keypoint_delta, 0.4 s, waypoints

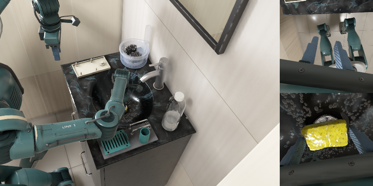R -4 1007 733, -1 100 0, 25 0 -97, 92. L -256 677 720, 0 100 0, 16 0 -99, 34. Base. Camera 1758, 7 78 63, 100 -9 0

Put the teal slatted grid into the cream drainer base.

R500488500
